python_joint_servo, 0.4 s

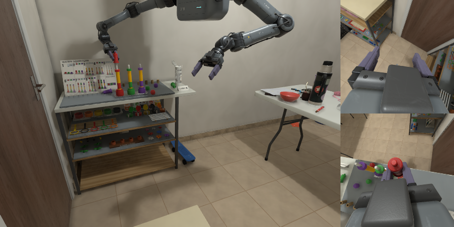R joints 52 74 -76 70 -68 46 -3, 402 -458 1129, 4 74 -67, 100 -6 0, 29. L joints -47 42 -3 134 10 -38 35, 357 320 1123, 78 0 -62, 0 -100 0, 94. Torso joints 692. Base. Camera 1100 876 1326, -63 -66 -41, -73 69 0
right.servo_j([0.908, 1.291, -1.321, 1.228, -1.181, 0.801, -0.050])
right.gripper.move(0.029)
left.servo_j([-0.816, 0.741, -0.046, 2.345, 0.182, -0.659, 0.619])
left.gripper.move(0.094)
torso.move(0.692)
base.move(0.000, 0.000, 0.000)

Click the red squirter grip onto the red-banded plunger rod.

right.servo_j([0.872, 1.224, -1.352, 1.132, -1.144, 0.815, -0.096])
right.gripper.move(0.000)
